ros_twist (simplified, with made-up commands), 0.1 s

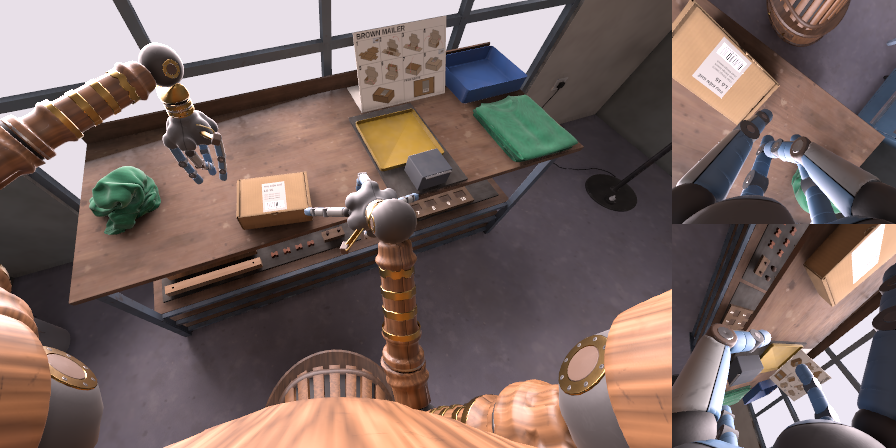R 565 -85 204, 66 9 -74, 74 10 67, 60, tips 0 -40 179, 146 0 157, 0 40 179, -145 0 159. L 656 338 232, -22 -3 -98, -97 -13 22, 0, tips 0 -25 159, 32 -6 190, -1 -38 191, -32 -4 190. Base. Head -2 59. Camera 104 1 862, 52 -2 -86, -3 -100 0

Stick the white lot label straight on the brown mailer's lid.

right_twist: {linear: {x: 0.000, y: -0.005, z: 0.001}, angular: {x: 0.00, y: 0.00, z: 0.00}}
right_gripper: {position: 0.060}
right_thumb: {thumb_x: 0.000, thumb_y: 0.000, thumb_z: 0.000}
right_index: {index_x: 0.000, index_y: 0.000, index_z: 0.000}
right_middle: {middle_x: 0.000, middle_y: 0.000, middle_z: 0.000}
right_ring: {ring_x: 0.000, ring_y: 0.000, ring_z: 0.000}
left_twist: {linear: {x: -0.020, y: 0.040, z: 0.024}, angular: {x: 0.00, y: 0.00, z: 0.00}}
left_gripper: {position: 0.000}
left_thumb: {thumb_x: 0.000, thumb_y: 0.000, thumb_z: 0.000}
left_index: {index_x: 0.000, index_y: 0.000, index_z: 0.000}
left_middle: {middle_x: -0.001, middle_y: -0.005, middle_z: -0.012}
left_ring: {ring_x: 0.000, ring_y: 0.000, ring_z: 0.000}
cmd_vel: {linear: {x: 0.000, y: 0.000}, angular: {z: 0.00}}
head: {pan: 0.00, tilt: 0.00}
